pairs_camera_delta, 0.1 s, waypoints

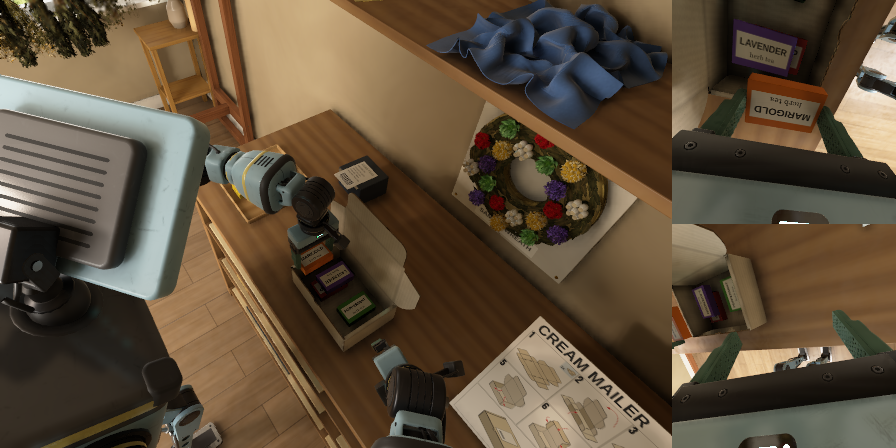R 111 286 767, -1 21 98, 51 84 -18, 110. L -55 76 987, -4 62 79, -81 44 -39, 83. Base. Camera 946, 3 -62 -78

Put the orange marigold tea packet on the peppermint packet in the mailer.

R: position x=+0 y=+0 z=-2 rotation rx=+0.1 ry=+0.1 rz=+0.0 | L: position x=+60 y=+62 z=-35 rotation rx=-0.4 ry=-2.1 rz=-2.8 grip=-5 | base forward=+0 left=+0 turn_left=+0.0
